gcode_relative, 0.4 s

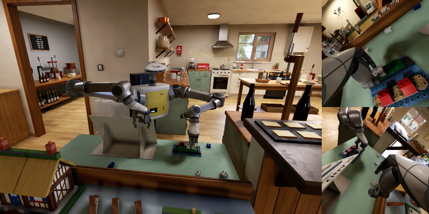R 462 -359 258, -1 -1 -100, 71 70 -1, 35, tips 13 16 134, 16 86 135, 6 47 80, -11 43 71. L 553 -46 62, 0 -1 -100, -71 70 -1, 13, tips 15 -31 133, 17 -72 135, 7 -48 68, -11 -47 60. Base. Camera 1193 -796 637, -75 58 -30, 61 79 0

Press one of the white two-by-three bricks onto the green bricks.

T1 G91 G1 X1.8 Y-0.4 Z10.1 A0.2 B-0.9 C-1.8 S30.9
T1 M100 (thumb) 0.0 4.4 -0.5
T1 M100 (index) 0.3 -6.0 -0.3
T2 G91 G1 X0.3 Y-0.3 Z6.7 A0.0 B0.0 C0.0 S0.3
T2 M100 (thumb) -1.4 34.4 16.1
T2 M100 (index) -6.8 -38.2 21.0
